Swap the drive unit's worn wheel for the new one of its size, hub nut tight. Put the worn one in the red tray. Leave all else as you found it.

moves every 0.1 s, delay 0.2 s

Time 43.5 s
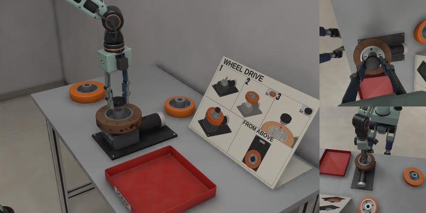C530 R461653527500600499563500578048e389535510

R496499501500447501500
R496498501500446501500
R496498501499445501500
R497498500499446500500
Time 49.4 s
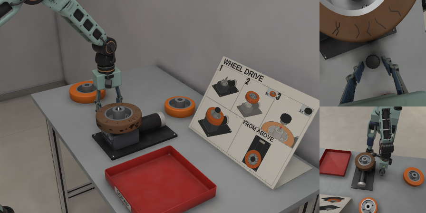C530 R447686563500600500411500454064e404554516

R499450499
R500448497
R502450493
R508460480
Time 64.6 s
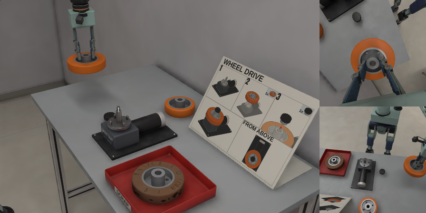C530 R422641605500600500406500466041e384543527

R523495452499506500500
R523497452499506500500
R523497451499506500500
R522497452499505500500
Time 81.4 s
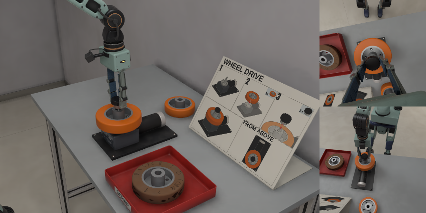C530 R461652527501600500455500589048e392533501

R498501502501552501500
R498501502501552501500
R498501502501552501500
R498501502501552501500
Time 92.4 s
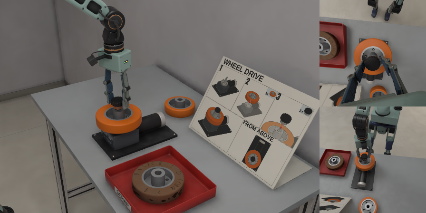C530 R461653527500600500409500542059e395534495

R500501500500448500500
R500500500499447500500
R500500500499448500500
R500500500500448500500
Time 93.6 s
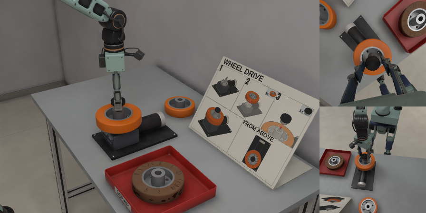C530 R461653527500600499516499401059e402538480

hold
hold
hold
hold
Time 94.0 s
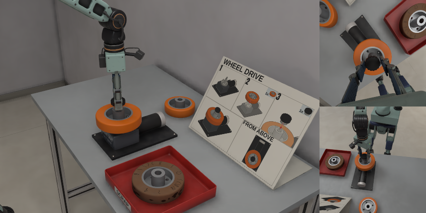C530 R461653528500600500518500402049e402538479

hold
hold
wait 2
R500500499501523500500
R500501499501545500500
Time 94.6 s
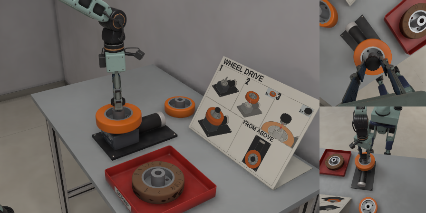C530 R461653528500600500518500402048e402538479

R500500500501552500500
R500500500501553500500
R500500499501552499500
R500500499501552499500
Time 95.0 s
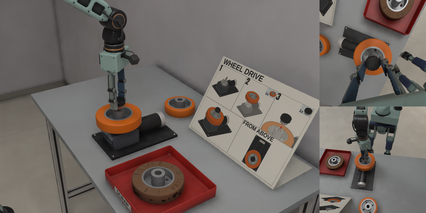C530 R461653528499600499455499411048e400537484

R500500499501552499500
R500500499501553499500
R500500500501553499500
R500500500500552499500
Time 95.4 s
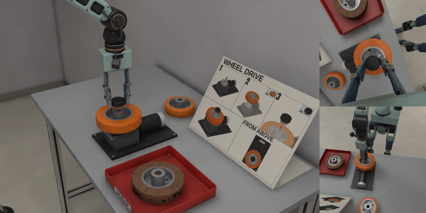C530 R461653528499600500405499470048e398535490

R499500500500552499500
R499500500500552499500
R499500500500553499500
R499500500500552500500
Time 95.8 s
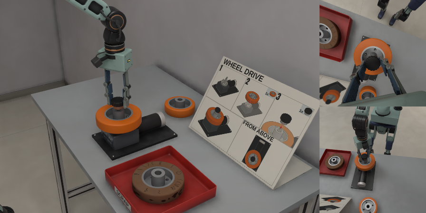C530 R461653527499600500418499557048e394534497

R499500500500552500500
R499500500500552500500
R499500500500552500500
R499500501501553500500e493502517
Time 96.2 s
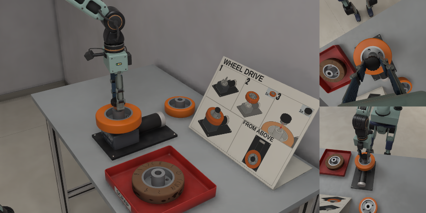C530 R461654527500600500483500599048e392534503

R499500501501553500500
R499500501501553500500
R499500501501552500500
R499500501501552500500
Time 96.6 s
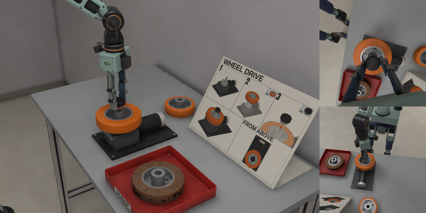C530 R461654527500600499560501580048e389535510

R499501501502553500500
R499501501501553500500
R499501501501552500500
R499501501500553500500
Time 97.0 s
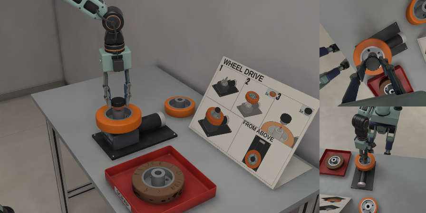C530 R461654527500600500599501512048e387537516

R499501502500552500500
R499501502500549500500
R499501502500531500500
hold
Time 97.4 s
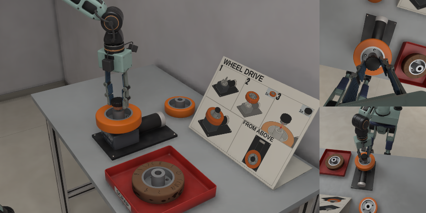C530 R461654527500600500584500446048e385539521

hold
hold
R499501501500500500515
R499501501500500500511
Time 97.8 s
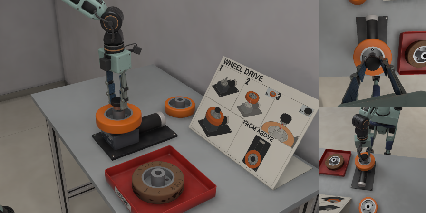C530 R461654527500600500573500432048e384540523

R500500501500499500500
hold
R500500499500488500500
R500500499500467500500
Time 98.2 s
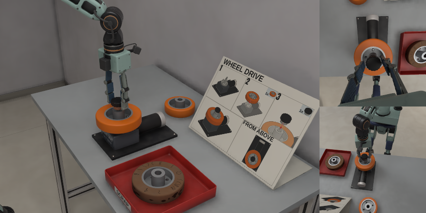C530 R461654528500600500573500432059e384540523

R500500500500452500500
R501500500500447499500
R501500500500447499500
R500500500499448500500
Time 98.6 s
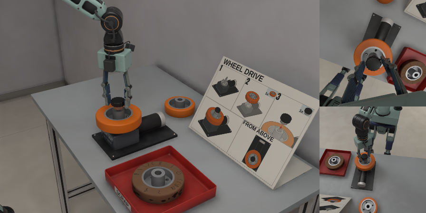C530 R461654527500600500598500479059e386538519

R500499500499448500500
R500499500500448500500
R500500499500447500500
R500500500500448500500
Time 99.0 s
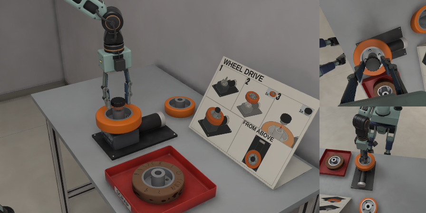C530 R461654527500600500577500564059e389535511

R500500500500448500500
R500500500499449500500
R500500500499448500500
R500500500500447500500
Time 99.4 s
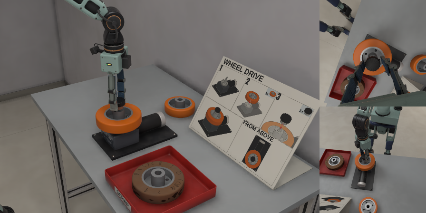C530 R461654527500600500517500598059e390535506

R500500499500447500500
R500500499500449500500
R500500500500448500500
R500500500500448500500
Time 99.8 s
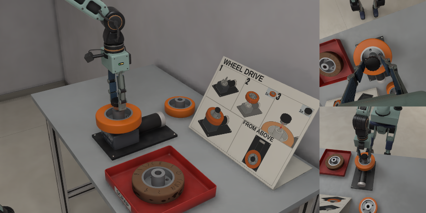C530 R461654527500600500441500580059e393534500

R500500500499448500500
R500500500499448499500
R500501500500448500500
R500500500500448500500
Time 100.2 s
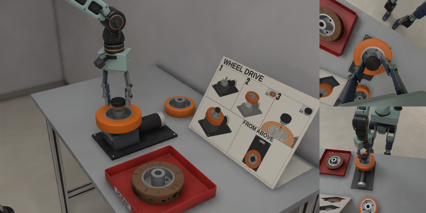C530 R461654527500600500400500503059e396534493

R501500500500448500500
R500500500499448500500
R500500499499448500500
R500500499500447500500
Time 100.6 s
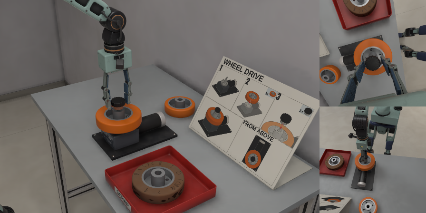C530 R461654527500600500422500438059e398535488

R500500500500449500500
R500501500499448500500
R500501500499459500500
R500500500500481500500
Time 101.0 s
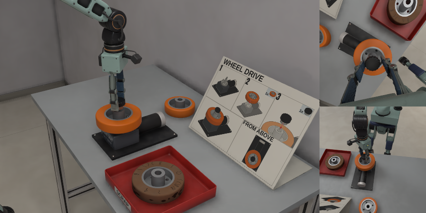C530 R461654527500600500501500400059e402538481

hold
R500500500
R500500500500501500479
hold
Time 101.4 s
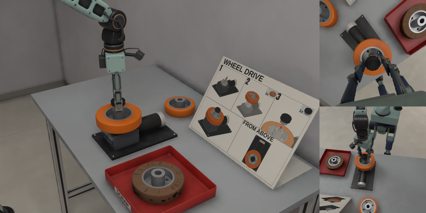C530 R461654527500600500518500402059e402538479

R500500500
hold
hold
hold
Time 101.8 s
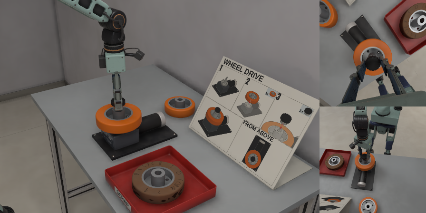C530 R461654528500600500517500402048e402538479

hold
hold
R500500499500522500500
R500500499501545500500
R500500500501553500500
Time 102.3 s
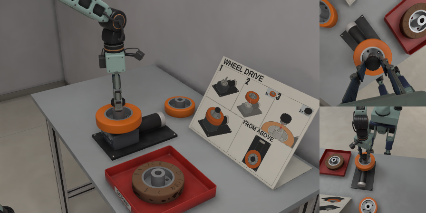C530 R461654528500600500505500400048e402538481

R500500500501553500500
R500500499501553500500
R500500499501553499500
R500500499501552499500
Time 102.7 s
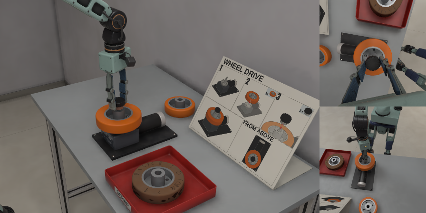C530 R461654528499600499431499428048e399536487

R500500499501552499500
R500500500501552499500
R500500500500552499500
R499500500500552499500
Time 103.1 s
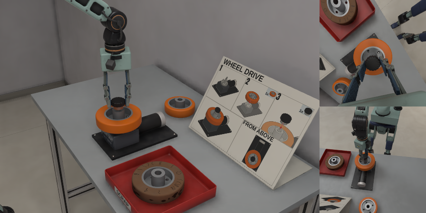C530 R461654528499600500400499500048e397535492

R499500500500553499500
R499500500500553499500
R499500500500552500500
R499500500500552500500
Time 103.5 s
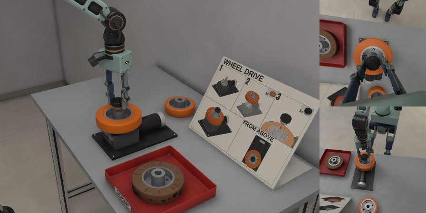C530 R461654527500600501431499572048e394534498

R499500500500552500500
R499500500500553500500
R499500501501553501500
R499500501501553501500
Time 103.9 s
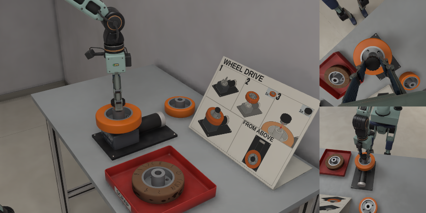C530 R461654527500600500493500600048e392534503

R499500501501552500500e493502517
R499500501501552500500
R499500501501552500500
R499500501501552500500
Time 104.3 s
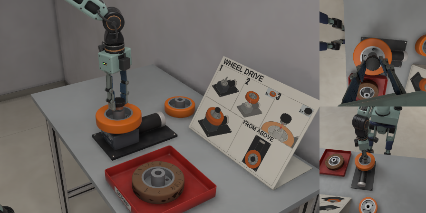C530 R461654527500600499575501566048e389536512

R499500501501553500500
R499501501501552500500
R499501501501552500500
R499501502500553500500
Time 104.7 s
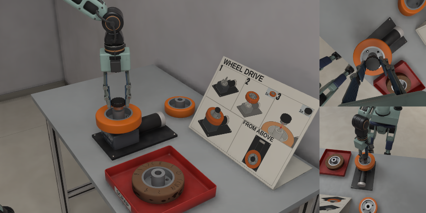C530 R461654527500600500600500492048e387538518

R499501502500549500500
R499501502500529500500
R499501501500510500500
hold
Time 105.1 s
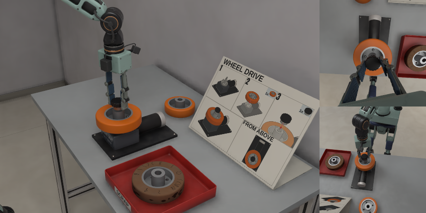C530 R461654527500600500575500434048e385539522

hold
R500500500500500500500
hold
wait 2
R500500500500499500514
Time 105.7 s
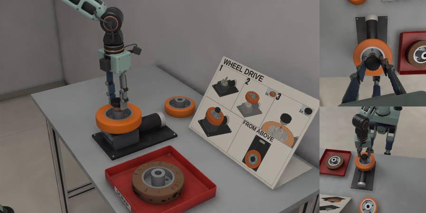C530 R461654527500600500572500431048e384540523

R500500500500500500511
R500500500500500500500
R500500500
R500500500500498500500
R500500500500481500500
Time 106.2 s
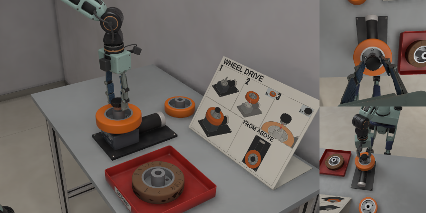C530 R461654527500600500573500431059e384540523

R500500501500460500500
R500500501500450500500
R500500500499447500500
R500500500499448499500
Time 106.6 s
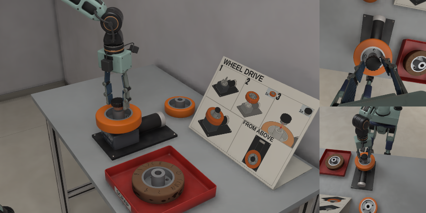C530 R461654527500600500594500466059e386538519

R500500500500448499500
R500500499500448500500
R500500500500448500500
R500500500500448500500
